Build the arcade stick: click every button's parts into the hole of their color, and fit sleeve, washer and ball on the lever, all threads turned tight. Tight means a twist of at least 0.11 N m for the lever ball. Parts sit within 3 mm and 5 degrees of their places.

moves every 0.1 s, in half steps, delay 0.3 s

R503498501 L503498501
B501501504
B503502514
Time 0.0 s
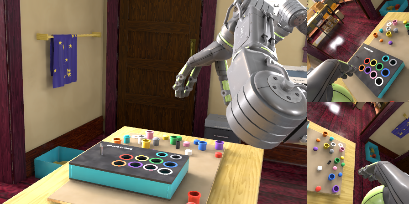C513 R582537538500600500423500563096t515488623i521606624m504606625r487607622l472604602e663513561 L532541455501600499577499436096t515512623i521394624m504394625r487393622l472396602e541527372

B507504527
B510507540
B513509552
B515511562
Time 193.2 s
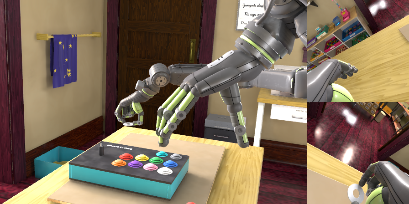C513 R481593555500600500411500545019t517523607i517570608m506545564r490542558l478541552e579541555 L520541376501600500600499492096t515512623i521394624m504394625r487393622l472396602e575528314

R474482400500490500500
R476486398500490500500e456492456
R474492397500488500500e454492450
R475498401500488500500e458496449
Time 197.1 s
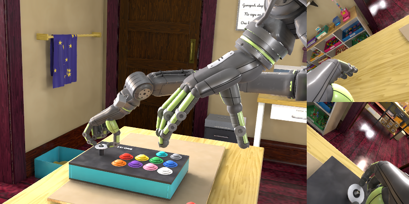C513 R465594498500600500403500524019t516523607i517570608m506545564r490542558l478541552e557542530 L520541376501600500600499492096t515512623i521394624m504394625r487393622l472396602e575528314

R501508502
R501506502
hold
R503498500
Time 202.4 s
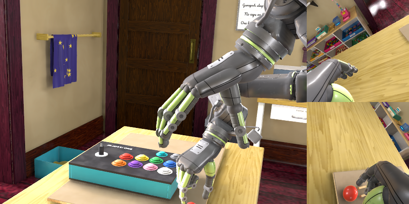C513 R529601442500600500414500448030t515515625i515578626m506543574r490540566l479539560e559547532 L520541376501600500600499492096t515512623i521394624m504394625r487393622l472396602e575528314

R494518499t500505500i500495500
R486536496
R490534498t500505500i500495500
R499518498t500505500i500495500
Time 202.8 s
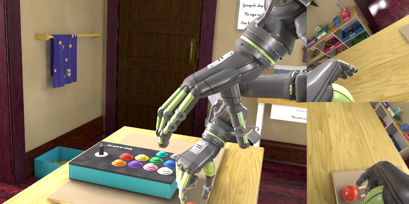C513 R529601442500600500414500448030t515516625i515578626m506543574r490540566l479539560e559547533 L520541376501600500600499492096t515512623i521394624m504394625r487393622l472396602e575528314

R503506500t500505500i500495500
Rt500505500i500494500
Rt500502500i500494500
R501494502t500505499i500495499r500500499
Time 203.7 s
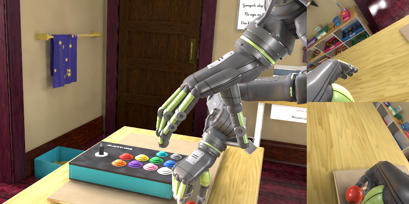C513 R527606442500600500414500448017t515524625i515568626m506544574r490540565l478540559e558550531 L520541376501600500600499492096t515512623i521394624m504394625r487393622l472396602e575528314

R436450561500510500500m500500497r500500497l500500498
R433456563500510500500
R431462564500512500500m500500497r500501497l500500498
R431464564498512501500
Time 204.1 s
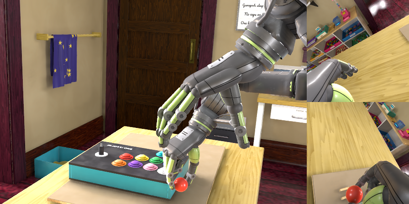C513 R518594449500600500411500453015t515525624i515568626m506544569r490540561l479540556e560542536 L520541376501600500600499492096t515512623i521394624m504394625r487393622l472396602e575528314

R431468564498512501500m500500497r500501498l500501498
R430472566498512501500e504484505 Le500500500
R428476567500512500500
R428480567501512502500m500501498r500501499l500501499
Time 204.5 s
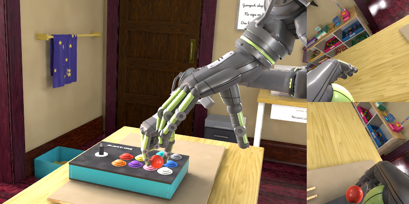C513 R503586463500600500408500461015t515525624i515568625m506544566r490540558l479540553e563538540 L520541376501600500600499492096t515512623i521394624m504394625r487393622l472396602e575528314

R428484567500512503500
R427490568500512503500
R428496567500510500500t502515496r499501499
R433500560500510500500
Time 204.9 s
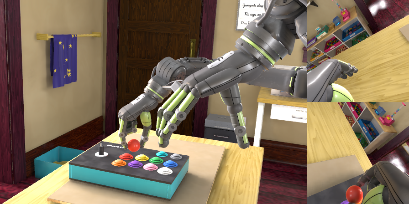C513 R487581477500600500405500469016t515525624i515568625m506544563r490541557l478541552e564536541 L520541376501600500600499492096t515512623i521394624m504394625r487393622l472396602e575528314

R442506553501510502500
R459510539500508503500
R475508523e490500488
R487502513
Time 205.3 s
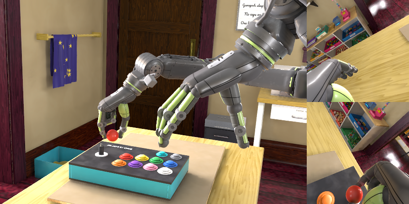C513 R472580491501600500403501477016t515525624i515568625m506545562r490542556l478542551e561536537 L520541376501600500600499492096t515512623i521394624m504394625r487393622l472396602e575528314

R498498504501502502500
R503498500
hold
hold
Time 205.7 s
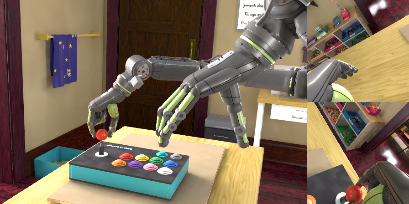C513 R465582497500600500402500480016t516525624i515568625m506545562r490542556l478542551e559537534 L520541376501600500600499492096t515512623i521394624m504394625r487393622l472396602e575528314

hold
hold
R504498499
hold
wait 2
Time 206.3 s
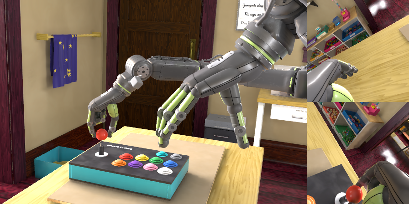C513 R465582497499600500402500481016t516525624i515568625m506545562r490542556l478542551e559537534 L520541376501600500600499492096t515512623i521394624m504394625r487393622l472396602e575528314

R501500502
R503504503
R501508504
R501508504
R503508503
R501508502
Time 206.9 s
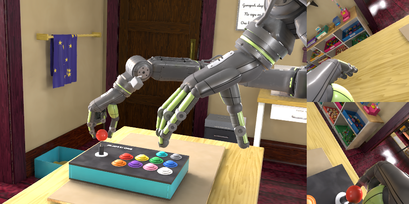C513 R465583497500600500402500481016t516525624i515568625m506545562r490542556l478542551e559537534 L520541376501600500600499492096t515512623i521394624m504394625r487393622l472396602e575528314

R501508502
R503508500
R503508500
R503506500
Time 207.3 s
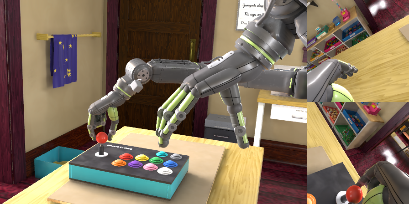C513 R465585498500600500402500481016t516525624i515568625m506545562r490542556l478542551e559538534 L520541376501600500600499492096t515512623i521394624m504394625r487393622l472396602e575528314

R503496500
hold
R503498500
hold
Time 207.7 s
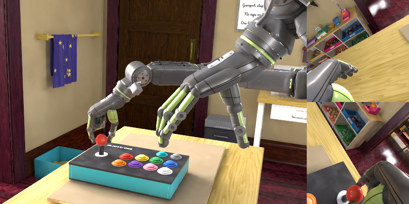C513 R465587498499600500402499481016t516526624i515568626m506545562r490542556l478542551e559539534 L521541376501600500600499492096t515512623i521394624m504394625r487393622l472396602e575528314

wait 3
R503500500500506500500
R504500502499536498500e496512493
R504500502500570497500e485520476
R503500500502594499500t500514497r500501500
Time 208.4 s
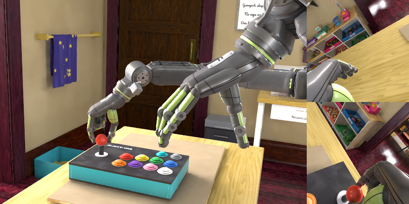C513 R465587498499600500402499481016t516526624i515568626m506545562r490542556l478542551e559539534 L520541376501600500600499492096t515512623i521394624m504394625r487393622l472396602e575528314

R503502500500606500500
R501500502500612500500
R500500503502614499500
R501500502502590499500
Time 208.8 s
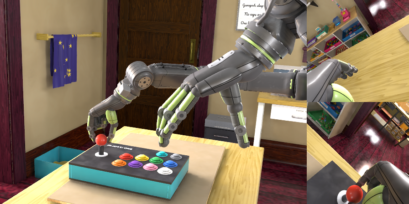C513 R465587498500600500403500524016t516525624i515568625m506545562r490543556l478542551e556541530 L521541376501600500600499492096t515512623i521394624m504394625r487393622l472396602e575528314

R503500500502546499500
R503500503t505517496
R503500503500502500500
hold
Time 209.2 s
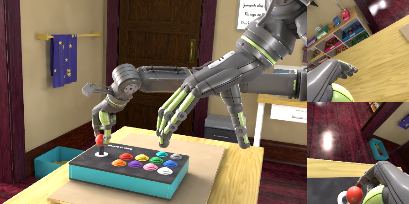C513 R465587497500600500446500584017t513524625i515566625m506545562r490543556l478542551e548540511 L521541376501600500600499492096t515512623i521394624m504394625r487393622l472396602e575528314

hold
Rt501508498i501493498
Rt499500500i500499500
Rt500498500i500502500
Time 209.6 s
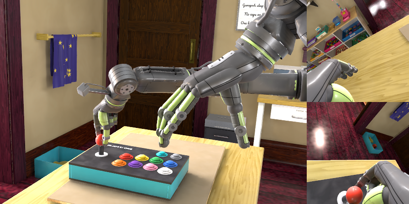C513 R465587497500600500452500588017t515524625i515566625m506545562r490543556l478542551e548540508 L521541376501600500600499492096t515512623i521394624m504394625r487393622l472396602e575528314

Rt500496500i500504500
Rt500496500i500505500
Ri500503500
Rt501500500i500502500m500499505r500498503l501498502
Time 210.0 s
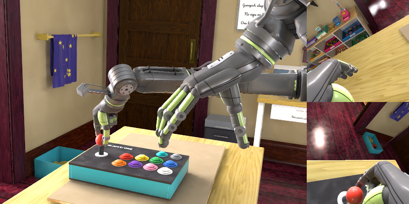C513 R465587497500600500452500588020t514521625i515568625m506545562r490543556l478542551e548540508 L520541376501600500600499492096t515512623i521394624m504394625r487393622l472396602e575528314

Rm500499506r500497504l500499503
R496496498i500501500m500500506r500500505l500498506
R484492490t501501500m500500506r500500503
R484490477500490500500m500500505r500500502l500500503
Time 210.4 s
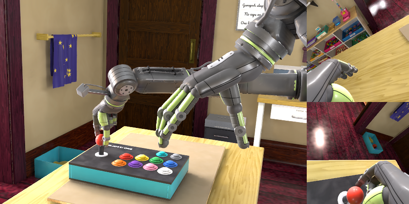C513 R465587497500600500452500587024t514519625i515572625m506544565r490542558l478540553e548540508 L520541376501600500600499492096t515512623i521394624m504394625r487393622l472396602e575528314

R499492467500476500500m500500504r500500502l501500502
R513496484500474500500r500500502
R523498522r500500502e515500555
R533498537r500500502l500500501
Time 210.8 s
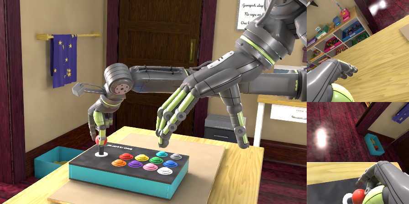C513 R462586494500600500447500585023t515520625i515573625m506544573r490541562l478539558e547539503 L520541376501600500600499492096t515512623i521394624m504394625r487393622l472396602e575528314

R549498527
R533500524500492500500r500499501
R493498539500476500500r500499501
R469498528500474500500
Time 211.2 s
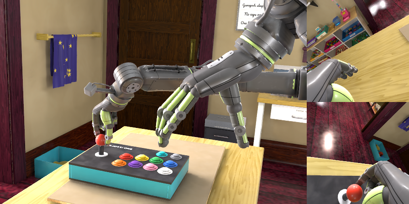C513 R467586497500600500440500580024t515520625i515575625m506544574r490541565l478539559e549539514 L520541376501600500600499492096t515512623i521394624m504394625r487393622l472396602e575527314

R473498489
R472498463498496501500
R460496468
R476496474500492500500
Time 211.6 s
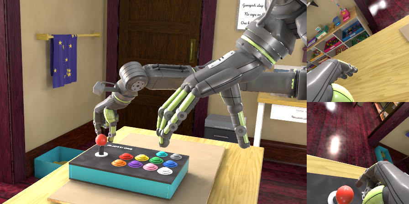C513 R466586502500600501430500571024t515520625i515573625m506544574r490540566l478539560e552540521 L521541376501600500600499492096t515512623i521394624m504394625r487393622l472396602e576527313

R516498466500478500500t502505499
R539498481500474500500t500502499e518502553
R532498523
R527498542498496501500
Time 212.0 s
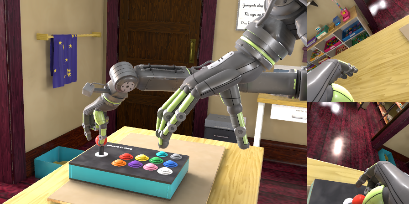C513 R460586494501600500426500567024t515519625i515573625m506544574r490540566l478539560e549540511 L520542375501600500600499492096t515512623i521394624m504394625r487393622l472396602e576527313

R541498537
R527498532500492500500t500500501
R482498535500478500500i500497500
R463498518500474500500i500499500
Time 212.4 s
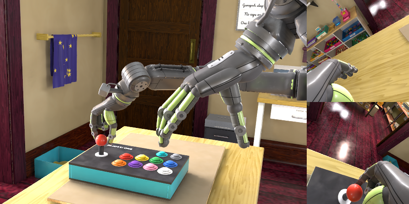C513 R467586497500600500420500560024t515521624i515575625m506544574r490540566l478539560e553540522 L520541376501600500600499492096t515512623i521394624m504394625r487393622l472396602e575528314

R478498479
R484498456
R471496459
R483496467500492500500t502502499
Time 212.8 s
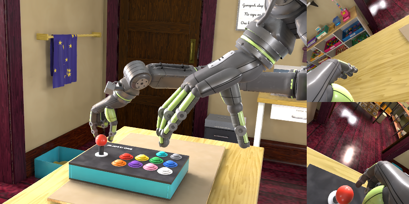C513 R465586502500600500413500549023t515520625i515573625m506544574r490540566l478539560e555541527 L520541376501600500600499492096t515512623i521394624m504394625r487393622l472396602e575528314

R524498470500476500500t502504499e512498524
R543500493498474501500t501502500
R526498528t499500500
R515498547t499500500
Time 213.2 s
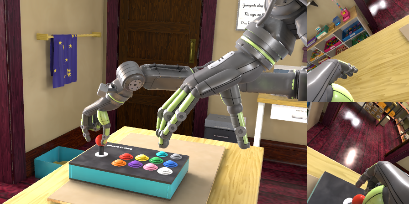C513 R461586493501600500410500544023t515520624i515573625m506544574r490540566l478539560e551541519 L520542375501600500600499492096t515512623i521394624m504394625r487393622l472396602e575528314

R528500547
R518498537500492500500
R476496528500476500500
R460496508500474500500
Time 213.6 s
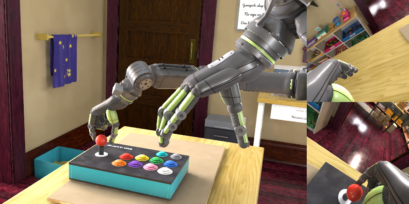C513 R467586498500600500407500536024t515521624i515575626m506544574r490540566l478539560e556541529 L520541376501600500600499492096t515512623i521394624m504394625r487393622l472396602e575528314

R484500474500486500500
R497498453
R485496450
R486496467t502501500
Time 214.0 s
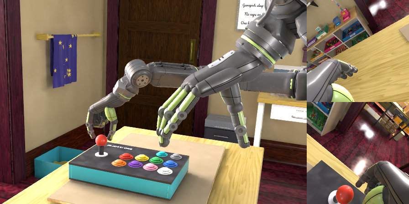C513 R463586502500600500403500523023t515521624i515573625m506544574r490540566l478539560e557542531 L520541376501600500600499492096t515512623i521394624m504394625r487393622l472396602e575528314

R510498490t502503500e503496503
R526500512t501501500e516498528
R523498528e517500530
R512498527e508498516
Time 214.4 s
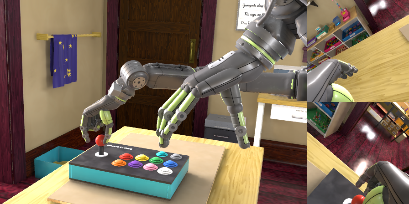C513 R462586493500600500403500522024t515520624i515573625m506544574r490540566l478539560e554542524 L520541376501600500600499492096t515512623i521394624m504394625r487393622l472396602e575528314

Re504502505
R501496502
hold
hold
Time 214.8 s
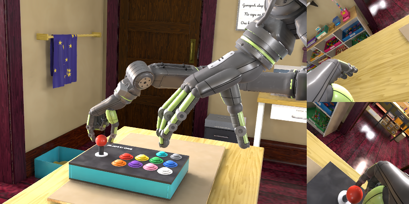C513 R465586497500600500403500523023t515520624i515573625m506544574r490540566l478539560e556541530 L521541376501600500600499492096t515512623i521394624m504394625r487393622l472396602e575528314

R500500487
R498500473500498500500
R511500470500484500500
R524498482500472500500
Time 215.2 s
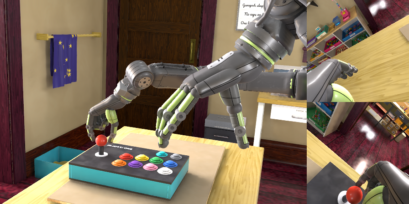C513 R465586497500600500403500523023t515520624i515573625m506544574r490540566l478539560e557541530 L520541376501600500600499492096t515512623i521394624m504394625r487393622l472396602e575527314

R514498514500478500500
R496498539498492501500
R502500553
R517500548500498500500
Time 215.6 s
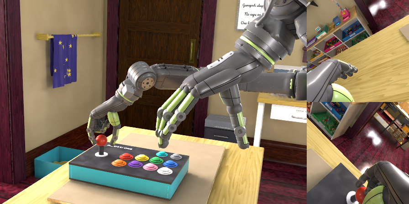C513 R467586492500600500400500510023t515520624i515573625m506544574r490540566l478539560e557542530 L520541376501600500600499492096t515512623i521394624m504394625r487393622l472396602e575527314

R491498533500486500500
R458496509500474500500i500497500
R472498479500478500500i500499500e479494468
R504498461e496494493
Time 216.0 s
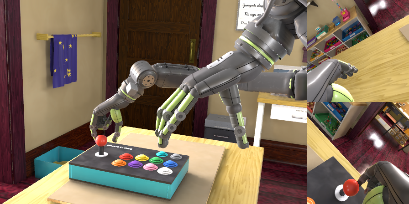C513 R468587501500600500400500506024t515520624i515574625m506544574r490540566l478539560e560543535 L520541376501600500600499492096t515512623i521394624m504394625r487393622l472396602e575527314

R507496452i500501500
R497496453498498501500
R518498472500486500500
R547500497500474500500
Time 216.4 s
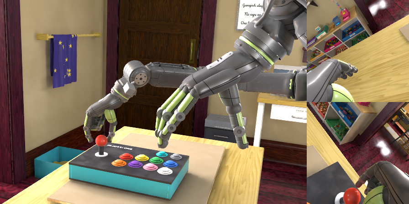C513 R463587497500600500400500494025t514518624i515573625m506544574r490540566l478539560e557542531 L520542376501600500600499492096t515512623i521394624m504394625r487393622l472396602e575528314

R530498527500480500500t500501500
R496496542498492501500
R491496549
R502498550500500500500i499497500
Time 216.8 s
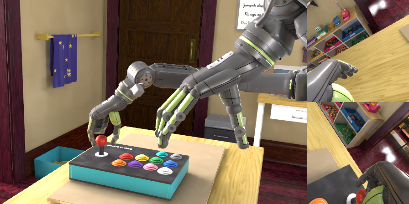C513 R468587492500600500402500482024t515520624i515574626m506544574r490540566l478539560e558543533 L520542376501600500600499492096t515512623i521394624m504394625r487393622l472396602e575528314

R483498530
R460496502i500496499
R478496474i500499500e478488467
R512498461e499494498
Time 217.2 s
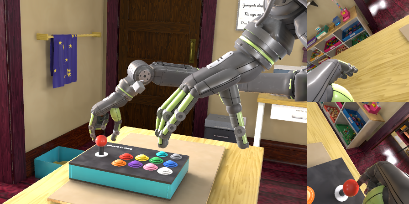C513 R466587502500600500402500481023t515521624i515574626m506544574r490540566l478539560e561544536 L520541376501600500600499492096t515512623i521394624m504394625r487393622l472396602e575528314

R515498452t501500500i500501500e498502494
R500498450e488502476
R507498474t502503500
R521500506
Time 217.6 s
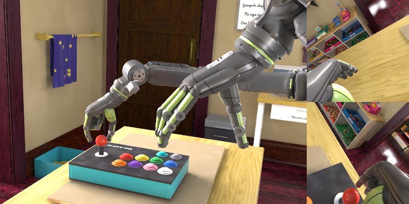C513 R463586497500600500402500481025t513519625i515573626m506544574r490540566l478539560e558542532 L520541376501600500600499492096t515512623i521394624m504394625r487393622l472396602e575528314

R517500527t500501500
R505498532
R499496521
hold
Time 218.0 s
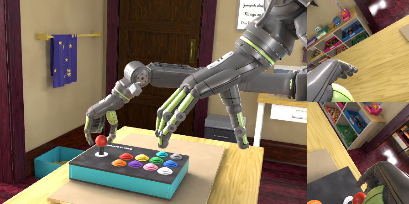C513 R465587493500600500402500481023t515521625i515573625m506544574r490540566l478539560e557543531 L520542376501600500600499492096t515512623i521394624m504394625r487393622l472396602e575528314

hold
hold
Rt500505500i500495500
hold
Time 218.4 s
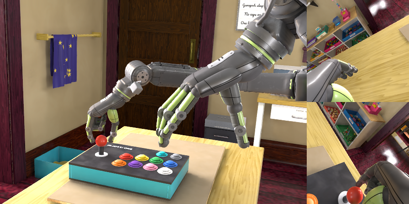C513 R465587497500600500402500481023t515521625i515573625m506544574r490540566l478539560e558543533 L520541376501600500600499492096t515512623i521394624m504394625r487393622l472396602e575528314

Rt500505500i500495500
Rt500501500i500498500
Rt500510498i501489498m500500499r500500499l501500499
Rt502520494i503480494m500500497r500500497l501500497
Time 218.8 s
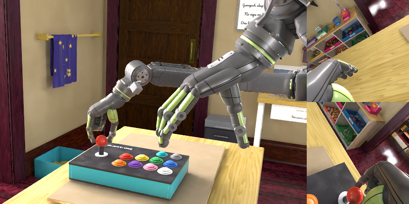C513 R465586497500600500402500481018t515524625i515571626m507544574r490540566l478539560e558543533 L520541376501600500600499492096t515512623i521394624m504394625r487393622l472396602e575528314

R503498503500502500500t502526491i504475491
R503498503500516500500m500500497r500500497l501500497
R503500500500532500500t502525491i503474491m500500497r500500497
R503500500500538500500t502525492m500500497l501500498
R503500503500538500500m500500497r500500497l500500498
R503500503502540499500
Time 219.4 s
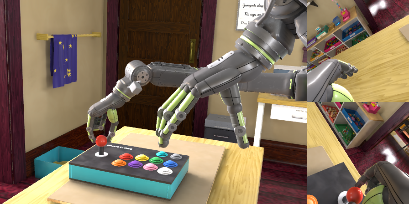C513 R465586497500600500401500485015t515526624i516568625m507544571r490540563l479539557e558543533 L520541376501600500600499492096t515512623i521394624m504394625r487393622l472396602e575528314

R503500503502540499500i504475492m500500497r500501497l500500498
R504500502500540500500
R504500502500540500500m500500497l500501498e485490476
R503500503499538498500
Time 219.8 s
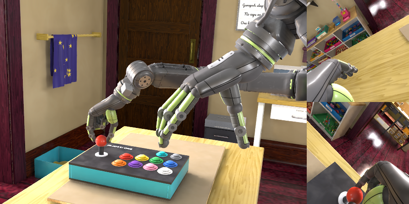C513 R465586497500600500401500514015t515526624i515568625m507544567r490540559l479539554e557542531 L520541376501600500600499492096t515512623i521394624m504394625r487393622l472396602e575528314

R503500503499538498500m500501498r499501499l500501499
R503500503500540500500
R504500502502540499500
R504500502502538499500r500502499l500501499
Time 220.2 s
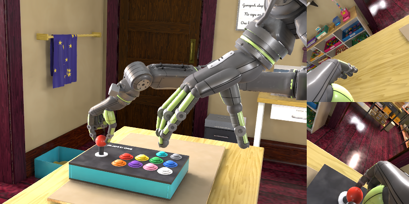C513 R465586496500600500409500542015t515526624i514569625m507544564r490541557l479540552e554540526 L520541376501600500600499492096t515512623i521394624m504394625r487393622l472396602e575528314

R503500503500538500500
R503500503500538500500
R504500502500540500500
R504500502499540498500
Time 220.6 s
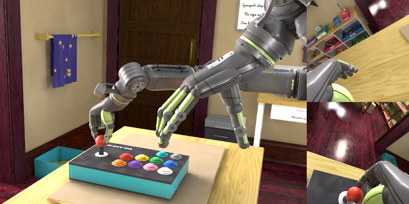C513 R465586496500600500425500566015t516526624i514569625m507545563r490542556l478541551e551540519 L520541376501600500600499492096t515512623i521394624m504394625r487393622l472396602e575528314

R504500502499536498500
R504500502500522500500
hold
hold
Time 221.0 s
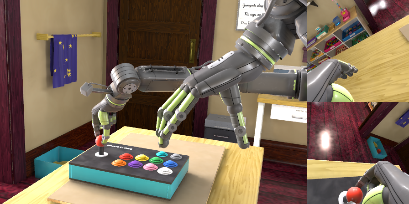C513 R465586497500600500447500585015t516526624i514568625m507545563r490543556l478542551e548539510 L520541376501600500600499492096t515512623i521394624m504394625r487393622l472396602e575528314

R503498503500500500500
Rt500525492
hold
hold
